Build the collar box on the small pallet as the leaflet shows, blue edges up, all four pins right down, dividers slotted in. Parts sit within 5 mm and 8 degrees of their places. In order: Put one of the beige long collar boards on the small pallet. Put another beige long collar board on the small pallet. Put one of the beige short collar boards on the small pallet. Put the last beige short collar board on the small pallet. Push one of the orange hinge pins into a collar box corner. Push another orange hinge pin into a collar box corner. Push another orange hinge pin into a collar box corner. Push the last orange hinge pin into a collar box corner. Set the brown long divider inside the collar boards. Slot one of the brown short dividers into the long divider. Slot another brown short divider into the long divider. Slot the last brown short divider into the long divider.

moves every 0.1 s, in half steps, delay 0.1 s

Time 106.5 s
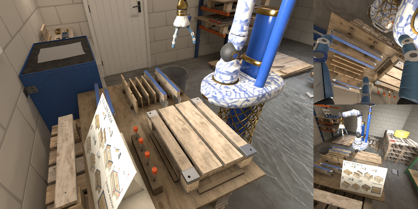C538 R534592525500600501538501407142t500418647i571541647m429541647e611518500

hold
R500496500
R500484500e500484500
R500468500e500466500
R500454500e500456500
R500448500e502456499
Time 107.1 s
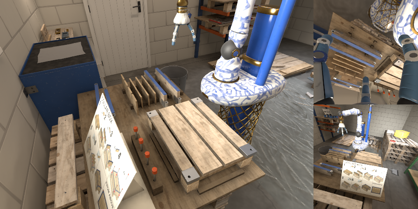C538 R534588525500600501538501407142t500418647i571541647m429541647e611514500

R500448500e500456500
R500454500e500456500
R500458500e500456500
R500458500e500456500
R500456500e500456500
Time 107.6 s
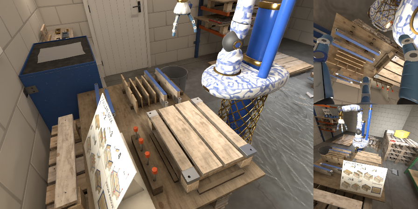C538 R534575525500600501538501407142t500418647i571541647m429541647e611503500

R500462500e498456501
R498476501e498464501
Re498482501
R500498500
hold
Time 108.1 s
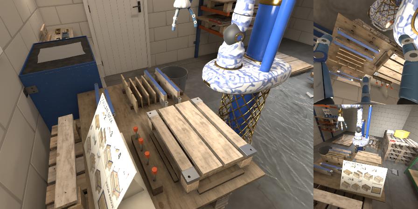C538 R534569525500600501538501407142t500418647i571541647m429541647e610493500

hold
hold
R492498486500508500500
R483498469498518501500
R471498448496528501500
R460496432492536502500
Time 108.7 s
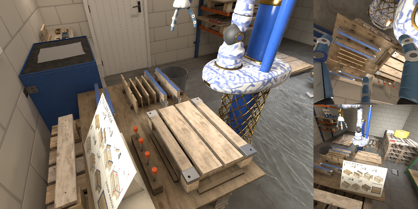C538 R532568522500600500532500405142t500418647i571541647m429541647e610493500

R452494416490546501500
R445492407487552499500
R444494403484554500500
R444494402482552501500
R444496403481552499500
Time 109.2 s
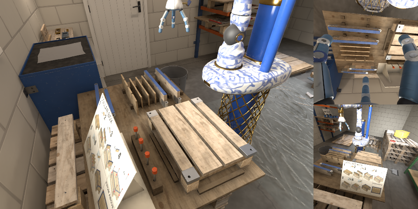C538 R519567500498600492490492401142t500418647i571541647m429541647e601493497

R444496403481554497500
R444496403481554497500
R444496403478552496500
R444498403478550494500
R445500405475550492500
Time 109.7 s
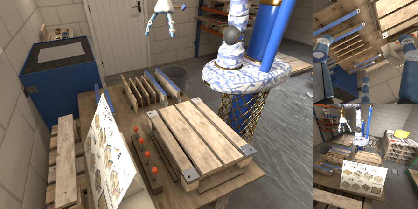C538 R503566471493597476442477422142t500418647i571541647m429541647e586494492

R445500405475550492500
R445500405475550490500
R443500406474550489500
R443502408474548489500
R445502407472548487500
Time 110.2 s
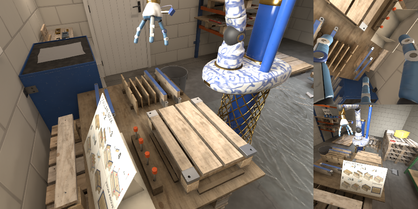C538 R490566448489592462414472458142t500418647i571541647m429541647e576497487

R445502407471546485500
R445504407470546483500
R445506407470544481500
R445504407467542480500
R445504407467542480500
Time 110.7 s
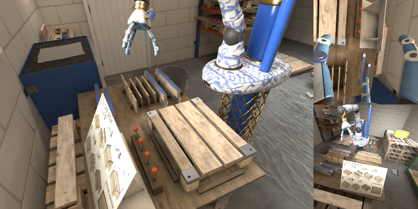C538 R475567423483583447402482503142t500418647i571541647m429541647e563504479

R443506408467542478500
R445508407466540476500
R445508407466538476500
R444508410466536474500
R444508410464534475500
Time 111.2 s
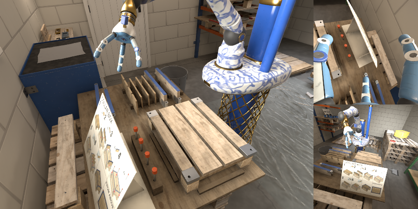C538 R461569398478570432409510539142t500418647i571541647m429541647e550516469

R446510411463532473500
R453510422468528476500
R461508434473522478500
R470504452479516485500
R479502469485512492500
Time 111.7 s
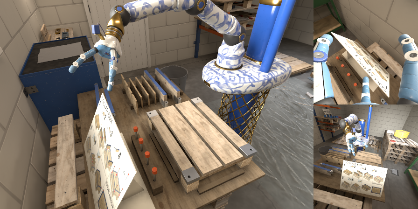C538 R448571376475556421428544554142t500418647i571541647m429541647e538534460

R487500485491506496500
hold
hold
hold
Rt500503499i498499499m502499499
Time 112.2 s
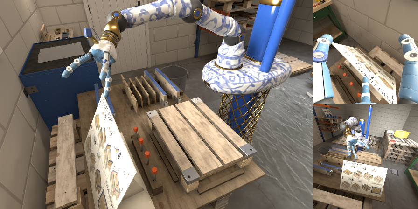C538 R445571372473551418433551554142t500418647i571541647m429541647e536539459

Rt500509503i497498500m503498500
Rt500530507i497498500m503498500
Rt500530506i494497500m506497500
Rt500530504i494497500m506497500
Rt500530500i494497500m506497500
Rt500525498i493496500m507496500
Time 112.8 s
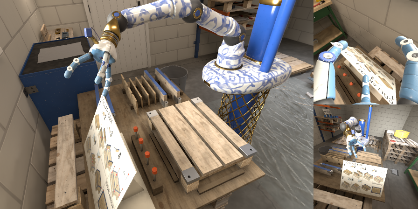C538 R445571372473551418433551554115t500451653i564537647m436537647e536539459

Rt500517497
Rt500510496
Rt500508495
Rt500507496
hold
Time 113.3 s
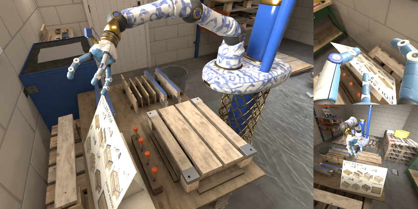C538 R445571372473551418433551554085t500480648i557533647m443533647e536539459

R503500503
R509500516505498503500
R516500535510496506500
R527498561515492508500
R540500582520488511500
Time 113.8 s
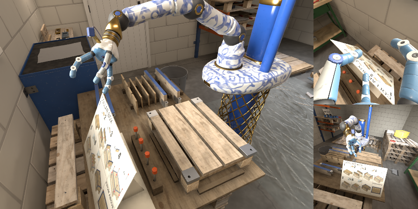C538 R448571377473554420430546555083t500483647i557533647m443533647e539531463

R549504601524484512500
R554510612528482513500
R553514616530482512500
R553516616530480512500
R555520616530480510500e548454530
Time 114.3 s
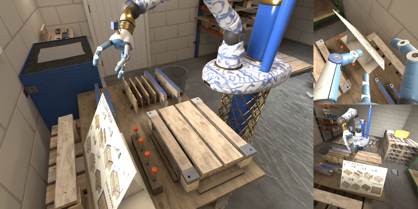C538 R461574405476567430418525552083t500483647i557533647m443533647e552512475

R555524616529478508500
R554528614529478508500
R551530615527478509500
R552534614527478507500
R552538612528476505500
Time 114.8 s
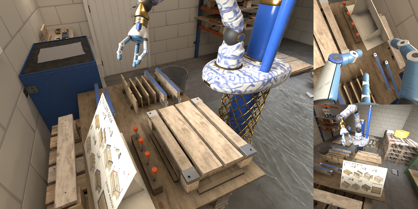C538 R474580432480579442409507541083t500483647i557533647m443533647e562504482

R549540611528476505500
R549544611526476505500
R551548608526476503500
R549552609526476503500
R548556605528474503500
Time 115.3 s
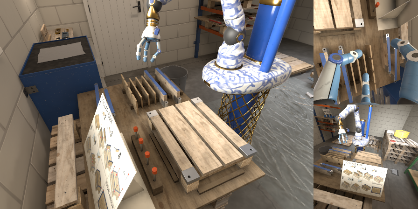C538 R488592461485589457402494521083t500483647i557533647m443533647e570500488

R548558605527474501500
R545564602527474501500
R544570600525472499500
R543576596525472499500
R542580592526472497500
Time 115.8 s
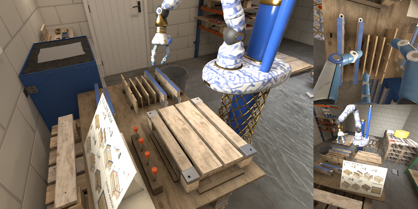C538 R502610491492597477401490492083t500483647i557533647m443533647e569500493

R540588584526472497500
R535594575526472495500
R527590561522474496500
R519580545518480497500
R512562528514486498500
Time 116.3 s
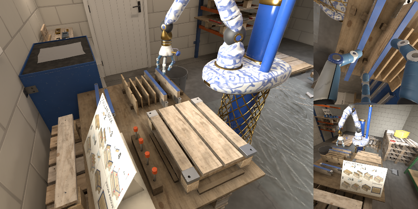C538 R511633510499600495406497467083t500483647i557533647m443533647e556506496

R506544515510492497500
R504522507
hold
hold
hold
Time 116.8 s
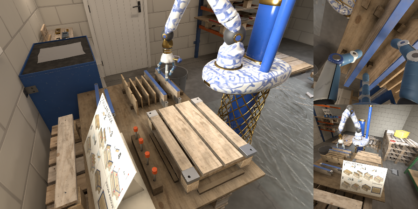C538 R513641513500600500407500462083t500483647i557533647m443533647e552509496

R499514498
R500530500
R500542500
R500546500
R502540499
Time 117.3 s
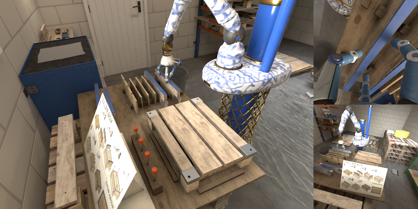C538 R513648513501600500407500462083t500483647i557533647m443533647e546514497

R500530500
R500516500
hold
hold
hold
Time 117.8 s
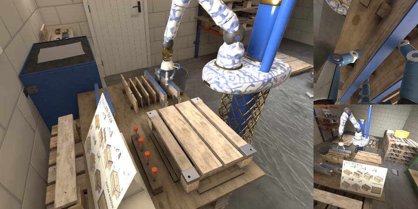C538 R513653513500600500407500462083t500483647i557533647m443533647e543517499

Rt500511498i488493501m512493501
hold
Rt500511498i488493501m512493501
Rt500507498i488493500m512493500
Rt500506498i488493499m512492499
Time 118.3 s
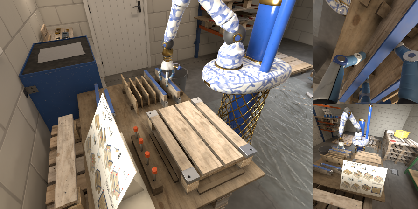C538 R513653513500600500407500462060t500493645i546527648m453527648e543517499

Rt500508496i489492499m511491499
Rt500511495i490490498m510490498
Rt500513494i491488498m509488498
Rt500514493i492487498m508487498
Rt500515492
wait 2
R500482500
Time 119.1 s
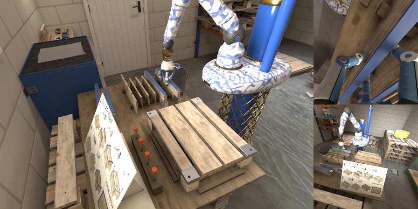C538 R513653513500600500407500462049t500494646i538525647m461525647e544517499

R500460500
R501438498
R504420493
R512408476
R523402456
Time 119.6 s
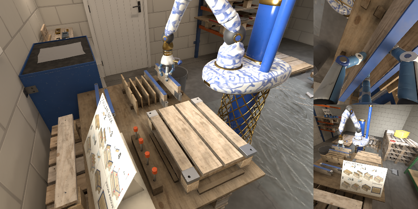C538 R513642513500600500407500462048t500494646i538524647m462524647e552509496

R535410432
R545422415
R552438403
R556452395
R559466390
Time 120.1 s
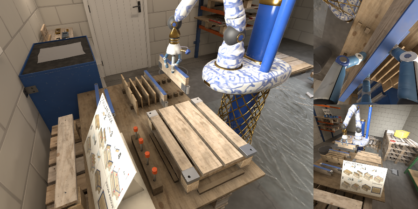C538 R522620494499600501407500462048t500494646i537524647m462524647e577497489

R560476388
R562486387
R562492387
R562498387
R562502385
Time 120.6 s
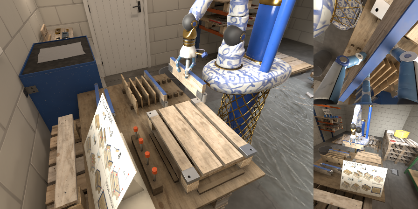C538 R538615465499600501407500463048t500494646i537524647m462524647e590494488

R562508385
R562510387
R562514387
R562516387
R560520388e493520431
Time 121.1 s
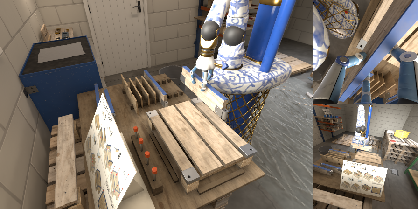C538 R555618433499600501407500463048t500494646i537524647m462524647e588496475

R559520392
R554520402
R544516419498500499500
R531512441
R522508461
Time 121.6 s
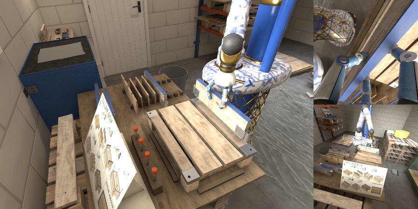C538 R568624408500600501407500463048t500494646i537524647m462524647e588502459

R513502480
R504498493
hold
hold
R498500499
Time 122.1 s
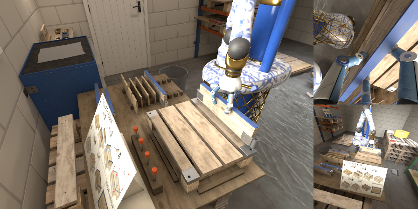C538 R570625404500600500407500463048t500494646i537524647m462524647e588503457

R495502497501500498500
R495504497
R496504499501498498500
R498504501
R500504500
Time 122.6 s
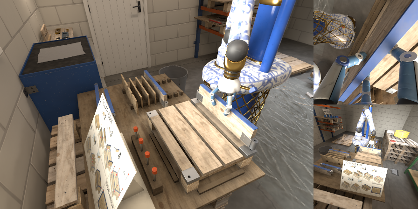C538 R569626404502600501408502462048t500494646i537524647m462524647e586504456

R500506500
R500506500
hold
hold
Rt500494499i510506500m490506500
Ri512507500m488507500
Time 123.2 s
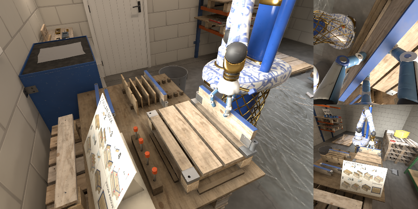C538 R569628404502600501408502462048t500494646i537524647m462524647e586505454

Rt500494499i512507500m488507500
R500502500t500492500i512507499m488507499
Rt500494501i511505499m490504499
Rt500496501i507502499m494502499
Rt500499501
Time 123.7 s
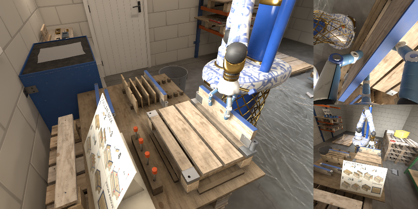C538 R569628403502600501408502462081t500483646i555534647m445533647e586505454

Rm499499500
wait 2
R500482500
R500464500
R500454500
R499454502
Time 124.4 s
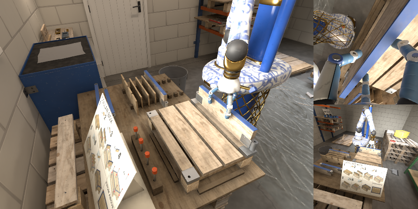C538 R569623403502600501408502462083t500483647i557533647m443533647e587503458

R493464510
R484474523
R466478543
R452476559
R438480577
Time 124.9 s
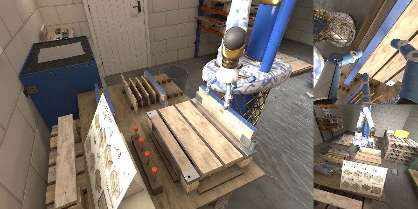C538 R565616408502600501408502462083t500483647i557533647m443533647e588500465

R428486591
R423494598501500502500
R422502599
R422510599
R422516599
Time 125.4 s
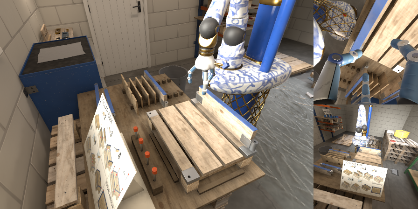C538 R545613434502600500408502462083t500483647i557533647m443533647e586496478

R422520599501500502500
R423526598
R423530598
R423534596
R423536596
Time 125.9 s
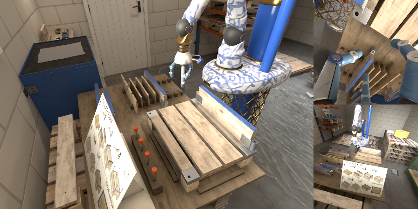C538 R527619458502600500408501462083t500483647i557533647m443533647e578498480

R425538596501500504500
R425542596
R426544593
R426548591
R429548588
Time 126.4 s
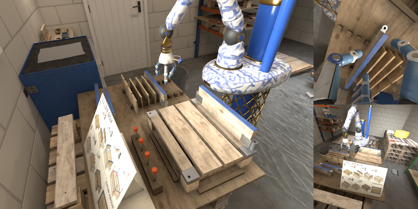C538 R506630485501600500408501461083t500483647i557533647m443533647e556507485

R437546580
R448540566
R461530546
R475520530
R487510514
